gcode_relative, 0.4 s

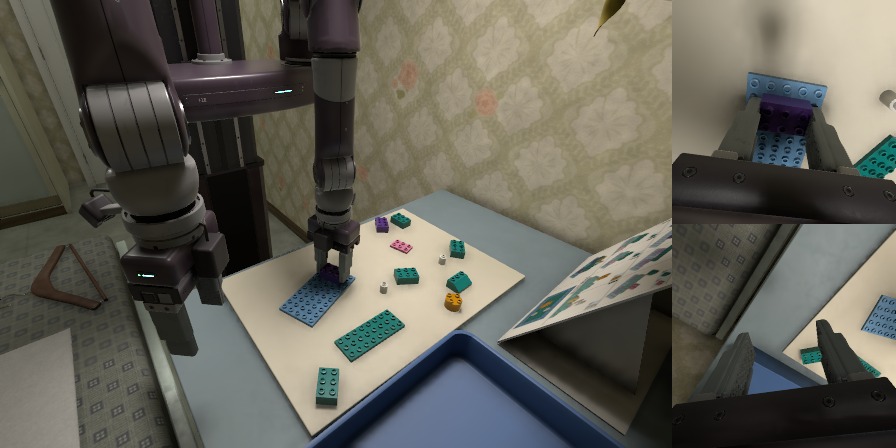R 487 -241 971, 0 0 -100, -74 67 0, 64. L 364 46 822, 1 0 -100, 94 35 0, 46. Base. Camera 794 -272 1269, -68 51 -53, 59 80 1

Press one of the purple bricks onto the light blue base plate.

T1 G91 G1 X0.1 Y0.0 Z-0.1
T2 G91 G1 X0.0 Y-2.3 Z4.9 A0.0 B0.0 C0.0 S36.7
